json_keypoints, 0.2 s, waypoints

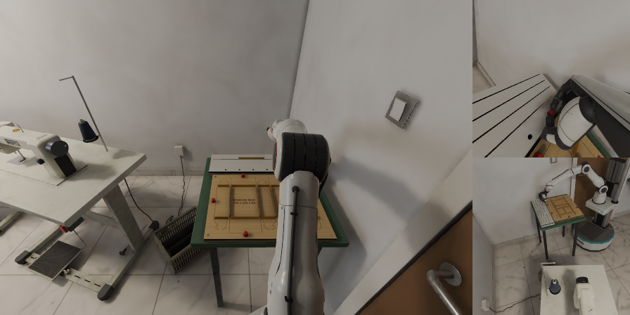R 621 -455 831, 0 0 -100, -4 -100 0, 7, tips 24 47 154, 25 89 157, 9 62 106, -14 57 93, -30 55 85. Base. Head -23 36. Camera 22 121 1473, 74 -31 -59, -39 -92 0
{"arm": {"points": [620.7, -454.9, 951.0, 621.5, -441.4, 831.0, 620.3, -468.8, 831.0], "thumb": [24.4, 46.6, 154.3], "index": [25.2, 89.0, 156.9], "middle": [8.6, 61.8, 105.5], "ring": [-13.8, 57.1, 93.4], "little": [-29.9, 55.1, 84.6]}, "base": [0.0, 0.0, 0.000], "head": [-0.400, 0.627]}

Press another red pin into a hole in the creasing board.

{"arm": {"points": [620.7, -455.0, 950.9, 621.3, -443.9, 830.9, 620.3, -466.5, 830.9], "thumb": [24.4, 50.0, 154.3], "index": [25.2, 87.5, 156.9], "middle": [8.3, 62.1, 105.7], "ring": [-13.9, 57.1, 93.5], "little": [-30.2, 55.2, 84.9]}, "base": [-0.1, 0.0, 0.000]}
